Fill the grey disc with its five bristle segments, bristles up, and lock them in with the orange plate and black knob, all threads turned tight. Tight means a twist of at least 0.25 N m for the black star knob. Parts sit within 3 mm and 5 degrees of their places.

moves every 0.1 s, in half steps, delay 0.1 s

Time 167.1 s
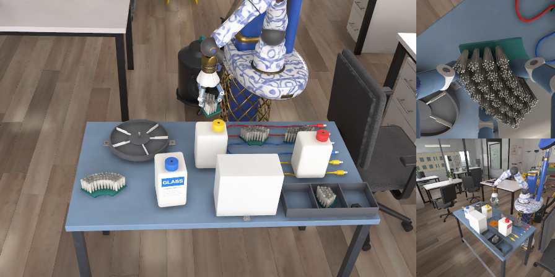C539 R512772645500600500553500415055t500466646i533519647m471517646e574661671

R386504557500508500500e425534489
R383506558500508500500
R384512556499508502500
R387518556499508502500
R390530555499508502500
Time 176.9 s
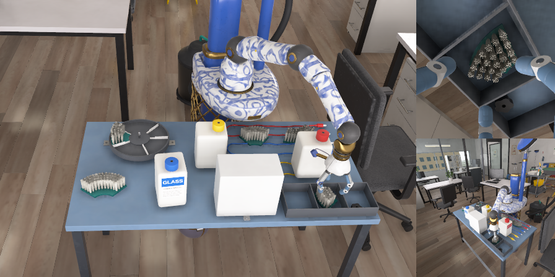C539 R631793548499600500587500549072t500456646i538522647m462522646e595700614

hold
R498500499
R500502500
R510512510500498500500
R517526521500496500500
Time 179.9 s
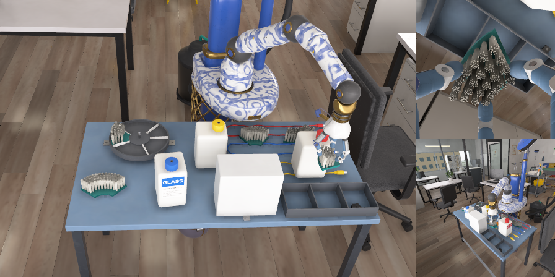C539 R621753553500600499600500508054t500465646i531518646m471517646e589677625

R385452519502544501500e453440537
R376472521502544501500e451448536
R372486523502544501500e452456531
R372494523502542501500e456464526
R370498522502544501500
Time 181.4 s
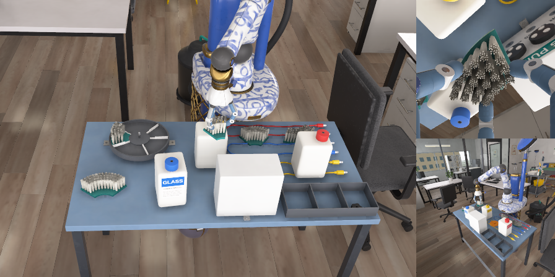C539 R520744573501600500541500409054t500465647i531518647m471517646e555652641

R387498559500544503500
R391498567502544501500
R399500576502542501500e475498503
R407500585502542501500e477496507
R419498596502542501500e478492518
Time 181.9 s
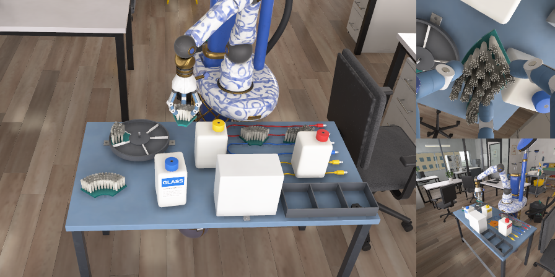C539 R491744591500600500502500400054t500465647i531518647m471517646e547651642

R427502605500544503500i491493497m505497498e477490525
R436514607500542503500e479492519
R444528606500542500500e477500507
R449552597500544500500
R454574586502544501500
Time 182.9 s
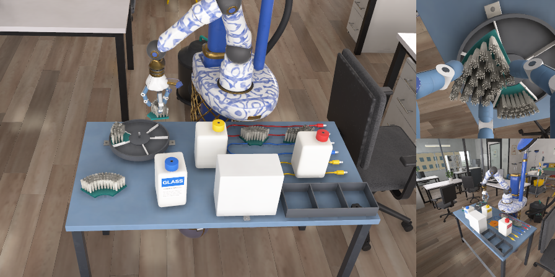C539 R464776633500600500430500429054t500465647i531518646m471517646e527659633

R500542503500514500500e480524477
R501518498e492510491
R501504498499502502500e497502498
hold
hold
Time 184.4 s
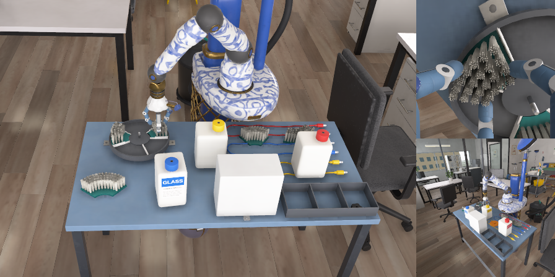C539 R464799634500600500422500437054t500465647i531518646m470517646e512672623

hold
R500502500t500504499i496496499m502499500
Rt500501500i500500501m501500500
Rt500499500i501500500m499501500
Rt500498500i501501500m499501500
Rt500497500i502501500m498501500
R500498500t500497500i502501500m498501500
R500492500t500494500i506503500m494503500
R500482500i505503500m494503500
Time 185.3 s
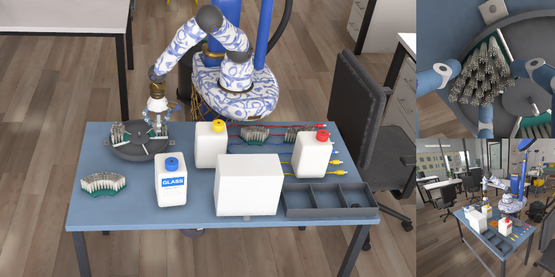C539 R464799634500600500423500437060t500461647i533519647m468518646e512672623

R500464500t500496500
R501444498
R502416497500494500500m499501500e554460519
R505396494500488500500e565452531
R514386483501484498500e573448543
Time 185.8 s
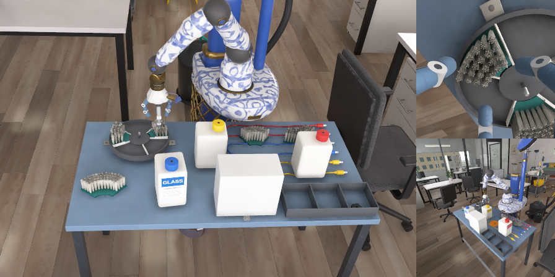C539 R464787634499600500424499435071t500456647i538522647m462521646e520665627

R525384471501482498500e579448552
R544402451501480498500e577456551
R563424430501480498500e574468546
R579458417501480498500e565480531
R590486413500480500500
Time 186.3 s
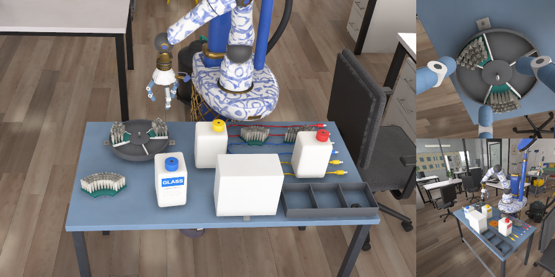C539 R474760624500600500435500424071t500456647i538522647m462522646e540652640

R599498417500480500500
R608500428500480500500
R614500440500480497500
R618498448500480497500
R620500455498480499500e538494530
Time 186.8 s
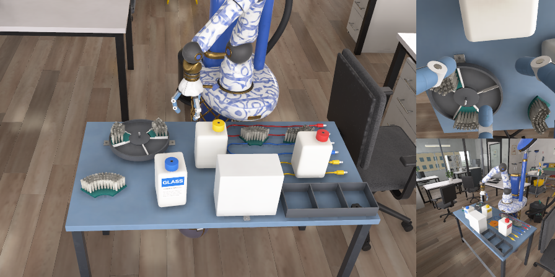C539 R501758603499600500451500413071t500456647i538522647m462522646e553650647

R624500460498480499500
R624500469498482499500
R626500480500480497500
R627500491500480497500
R628500499500480497500
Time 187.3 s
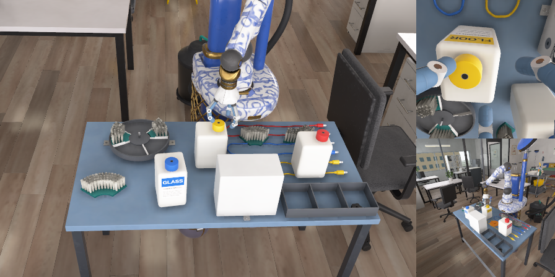C539 R535758594499600500467500406071t500456647i538522647m462522646e562648655

R628498512500480497500e515496535
R627498524500480500500e513496536
R625500535500480500500e503496535
R622500543500480497500e501496531
R617500549500482497500e500496528
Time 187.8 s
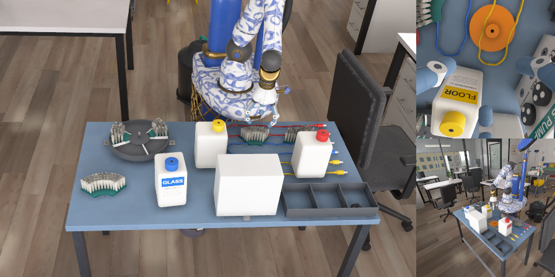C539 R569758599498600500485500401071t500456647i538522647m462522646e566647665

R615500558501482498500e502498527
R610500567501480498500e502500527
R605500573500480497500e503498525
R597502584500480497500e500498526
R586510591501480498500
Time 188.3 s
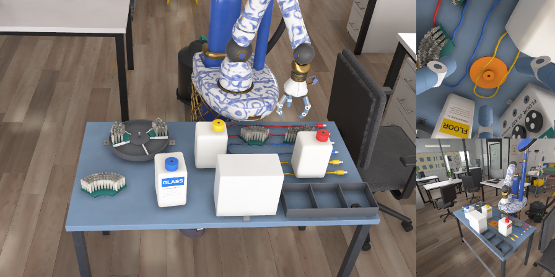C539 R602758618499600499505499400071t500456647i538522647m462522646e567647674

R571540584501480498500
R555574569501480498500
R537604550501480498500
R524618531502482497500
R510614516502484497500
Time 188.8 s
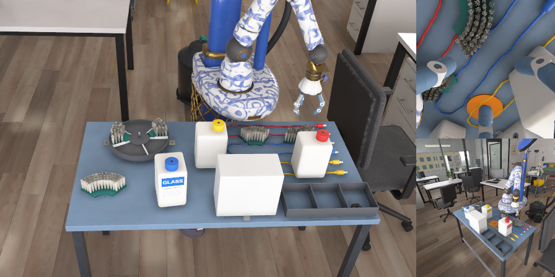C539 R617772636499600499521499402071t500456647i538522647m462522646e580651679

R504600508501484498500
R500574503501488498500
R500546500501494498500
R498520499
hold
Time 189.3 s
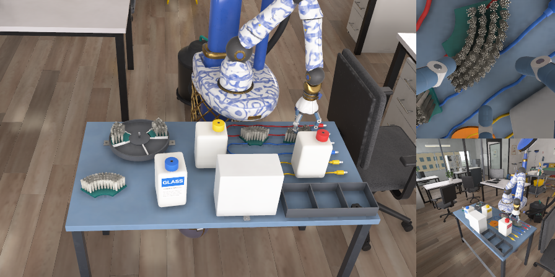C539 R619796639499600500533500405071t500456647i538522647m462522646e597662671

hold
hold
R507516508500498500500e515510504
R513532516500496500500
R513546513
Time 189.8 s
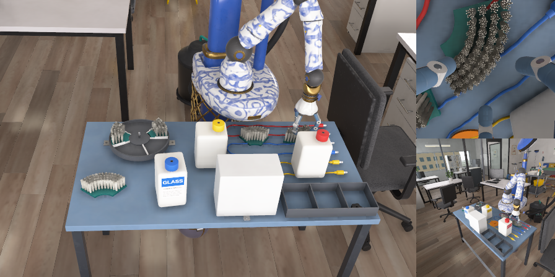C539 R619798639500600500533500406071t500456647i538522647m462522646e599663671

R505552504t500503500i498498500m502499500
R500540500t500509500i493496500m507496500
R500522500t500512500i490494500m510494500
Rt500501500i493496500m507496500
R500502500t500500499i498499499m502499499
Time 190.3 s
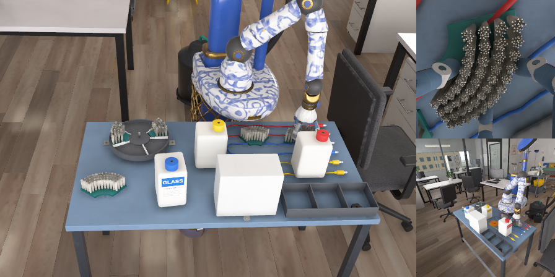C539 R621808641499600500534500406059t500463647i533519647m467519646e606670666

Rt500504498i495497498m505497498
Ri497497498m503498498
Rt500509498i494495498m506496498
Rm505495499
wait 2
R500492500
R498480499
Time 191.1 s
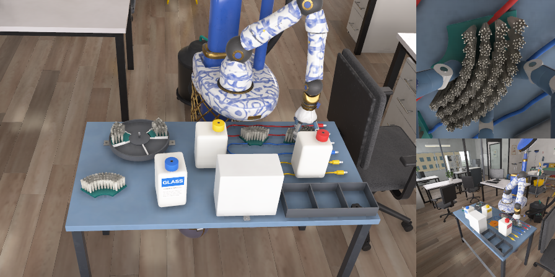C539 R621809641500600500534500406056t500463646i530518646m470518646e606670665

R497452498498502499500
R492428497500504500500i495494499m504494499
R471412492500508500500
R444414481500512500500
R411444470500514500500
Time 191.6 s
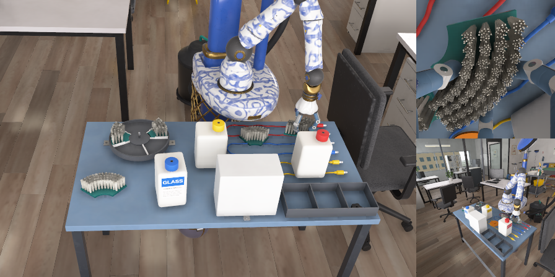C539 R618794640500600500532500405056t500463646i530518646m470518646e596660672

R391480464500512503500e449472475
R388498465500510503500e462484465
R402502466500510503500e470490464
R442502477t500507499i497494499
R480500489
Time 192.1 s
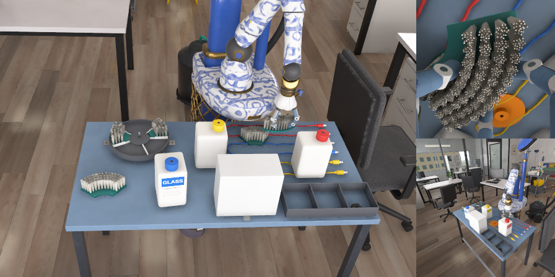C539 R593787631501600500521500402055t500463646i530518646m469517646e580652666

hold
hold
hold
R500500500 B499498500
Rm503494498 B496491500
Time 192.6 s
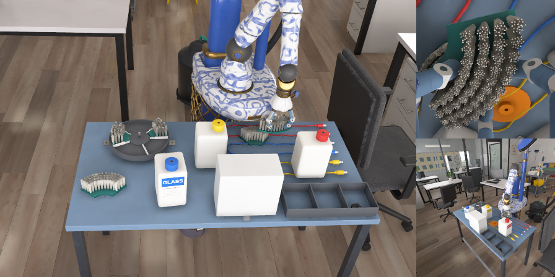C539 R590787630500600500520500402056t500462647i531517646m470517646e580652665

B492482500
B487473500
B484465500
B482460500
B481458500
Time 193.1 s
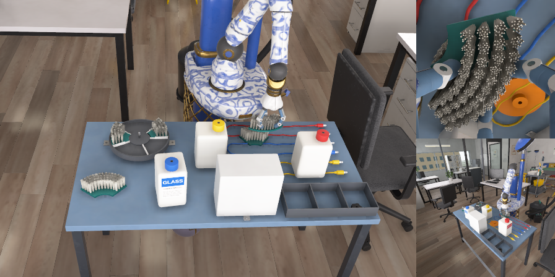C539 R578787632499600500520500402056t500462647i531517646m470517646e568652667

B480458500
B482460500
B484465500
B487471500
B491480500
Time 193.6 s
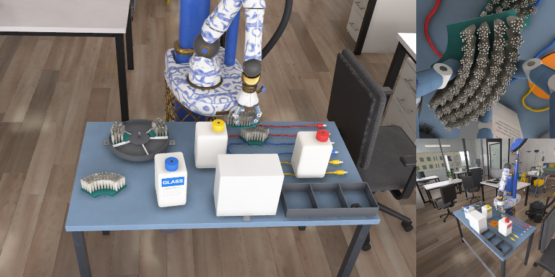C539 R554787635500600500520500402056t500462647i531517646m470517646e545652671

B495490500
hold
hold
Rm502495499
hold
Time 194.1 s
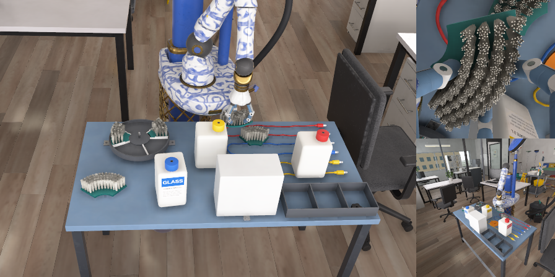C539 R549787637499600500520500402056t500462647i531517646m470517646e539652672

hold
R500496500
R500484500
R500466500500502500500
R501436496500506500500
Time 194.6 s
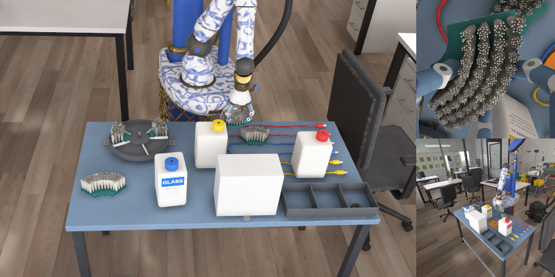C539 R549786637499600500521500402056t500462647i531517646m469516646e538651673

R502406494500506500500
R499386489500506500500
R494382475502508501500
R490390449500510503500
R487404426499510502500
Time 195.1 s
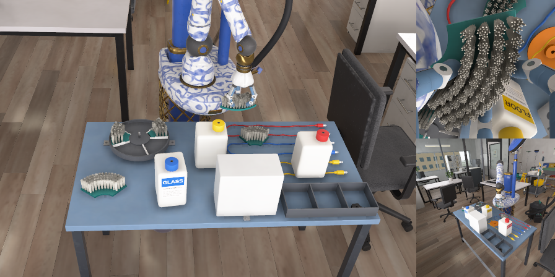C539 R548761634500600501515501401056t500462647i530517646m469516646e503644674

R481442411499510502500
R473476399502510501500
R458492392499510502500e677506528
R443494391494508501500
R417502396498508499500
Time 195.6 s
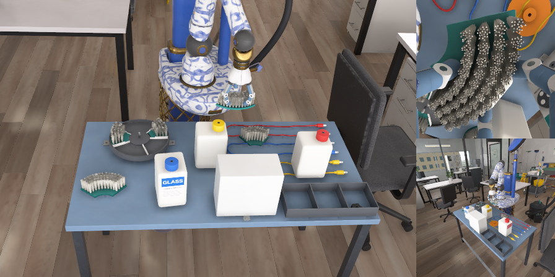C539 R542747610499600501506501400056t500462647i530517646m469516646e517645677

R408502404500510500500
R401500419499510502500
R392500430497510500500e512524427
R382498442497510500500e496522431
R380500456500508500500e484520434
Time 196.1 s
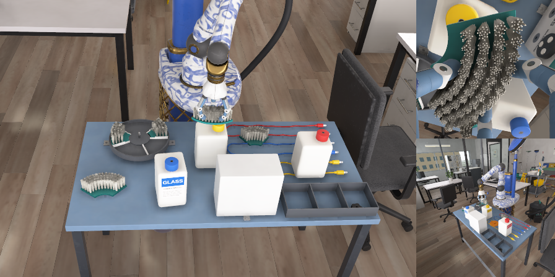C539 R517747586500600501498500400056t500462647i530517646m469516646e532653658

R376500470500508500500e472516442
R374500485499510502500e463512450
R373498499497510500500e460510458
R372498511499508502500
R373498522499508502500
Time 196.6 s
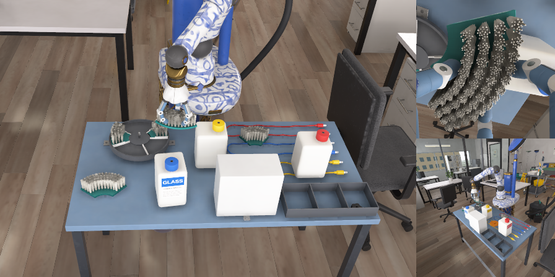C539 R483747578500600500489500401056t500462647i530517646m469516646e524657642

R376498531499510502500
R383500548500510500500
R392504562500510500500e455502490
R409532566499510502500
R428568558500508503500
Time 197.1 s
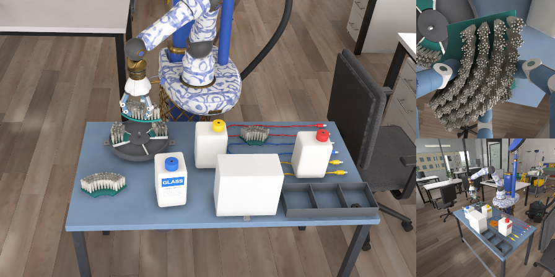C539 R450748588501600500481500402056t500462647i530517646m469516646e510658636

R451598543502508501500
R469616526502510501500
R485618516500510503500e473546448
R494610508499508502500e476548450
R499584504
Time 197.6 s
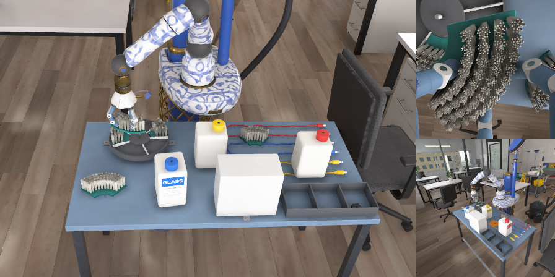C539 R437777599500600500472500404056t500462647i530517646m469516646e498669623

R500554503500504500500
R502526501
hold
R501500498
hold
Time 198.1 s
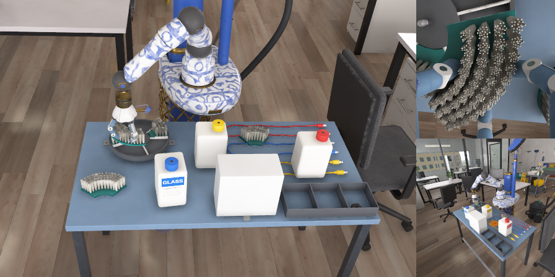C539 R437787599500600500470500405056t500462647i530517646m469516646e496673620

hold
hold
R506512499
R508530499500498500500
R507546498
R503554500
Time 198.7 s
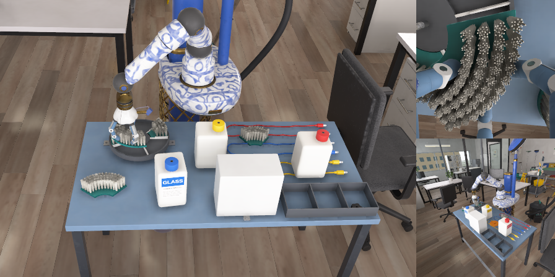C539 R438790599500600500470500404056t500462647i530517646m469516646e496674619

R502548501
R502536501
R500522500
R500512500
R500504500
